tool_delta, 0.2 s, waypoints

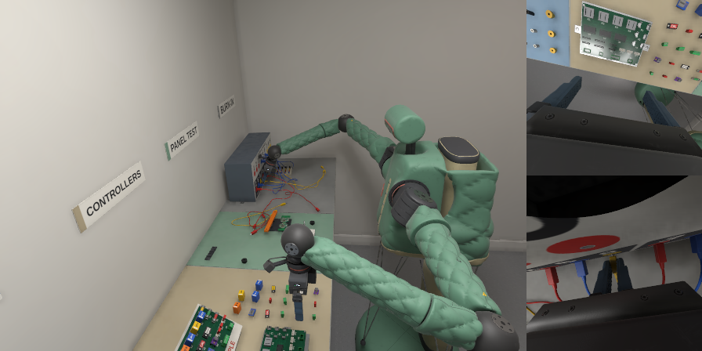R -85 912 2011, -41 91 9, 21 0 98, 11. L 40 732 747, 0 100 0, 20 0 98, 110. Base. Camera 987, -4 40 91, 100 10 0

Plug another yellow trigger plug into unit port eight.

R510499506500504500489 L501500500 B500500500
